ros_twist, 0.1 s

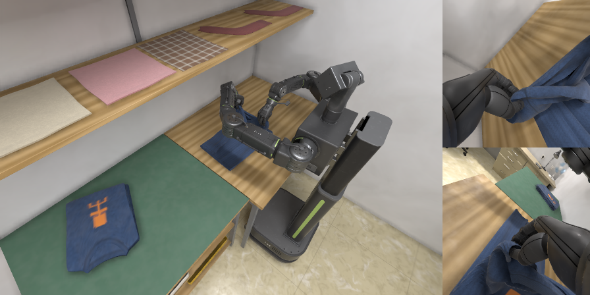R 357 -66 936, -1 0 -100, 7 100 0, 0, tips 13 35 103, 18 48 105, 3 48 105, -11 43 102, -24 43 92. L 558 -81 938, 1 0 -100, 7 100 1, 1, tips 13 -35 102, 17 -49 105, 3 -49 105, -11 -44 103, -24 -45 91. Base. Camera -12 816 1766, 40 -52 -75, -77 -63 2

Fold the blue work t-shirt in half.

right_twist: {linear: {x: 0.008, y: 0.136, z: 0.005}, angular: {x: 0.00, y: 0.00, z: 0.00}}
right_gripper: {position: 0.001}
right_thumb: {thumb_x: 0.000, thumb_y: 0.000, thumb_z: 0.000}
right_index: {index_x: 0.000, index_y: 0.000, index_z: 0.000}
right_middle: {middle_x: 0.000, middle_y: 0.000, middle_z: 0.000}
right_ring: {ring_x: 0.000, ring_y: 0.000, ring_z: 0.000}
right_little: {little_x: 0.000, little_y: 0.000, little_z: 0.000}
left_twist: {linear: {x: 0.010, y: 0.139, z: 0.004}, angular: {x: 0.00, y: 0.00, z: 0.00}}
left_gripper: {position: 0.000}
left_thumb: {thumb_x: 0.000, thumb_y: 0.000, thumb_z: 0.000}
left_index: {index_x: 0.000, index_y: 0.000, index_z: 0.000}
left_middle: {middle_x: 0.000, middle_y: 0.000, middle_z: 0.000}
left_ring: {ring_x: 0.000, ring_y: 0.000, ring_z: 0.000}
left_little: {little_x: 0.000, little_y: 0.000, little_z: 0.000}
cmd_vel: {linear: {x: 0.000, y: 0.000}, angular: {z: 0.00}}
